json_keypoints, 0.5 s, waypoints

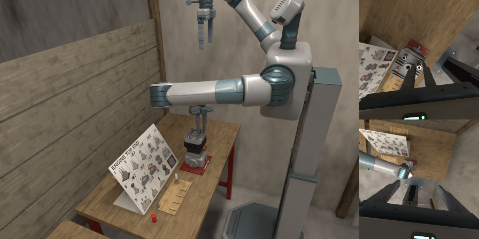R 438 -61 705, 0 0 -100, 0 -100 0, 128. L 436 42 241, 0 0 -100, -75 -67 0, 23. Base. Camera 50 1110 977, 38 -78 -50, -91 -40 -6
{"right": {"points": [438.5, -61.0, 825.2, 438.3, 13.0, 705.2, 438.3, -135.0, 705.2]}, "left": {"points": [435.4, 41.6, 361.2, 419.5, 27.6, 241.1, 451.7, 56.3, 241.2]}, "base": [0.0, 0.0, 0.000]}

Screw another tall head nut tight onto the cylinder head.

{"right": {"points": [438.7, -61.1, 824.9, 438.5, 12.9, 704.9, 438.4, -135.1, 704.9]}, "left": {"points": [435.4, 41.4, 361.8, 445.0, 22.1, 241.8, 426.1, 60.9, 241.8]}}
